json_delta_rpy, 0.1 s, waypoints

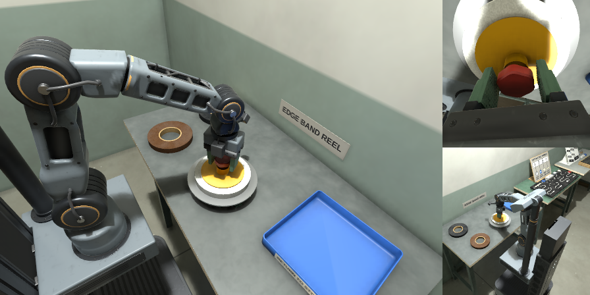R 420 -77 926, 0 0 -100, 54 -84 0, 55. Base. Camera 136 -482 1421, 42 62 -67, 84 -55 2

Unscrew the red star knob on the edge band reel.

{"arm": {"position": {"x": 0.1, "y": 0.0, "z": 0.0}, "rotation": {"roll": 0.0, "pitch": 0.0, "yaw": 0.4}, "grip": 0.16}, "base": {"forward": 1.0, "left": 0.0, "turn_left": 0.0}}
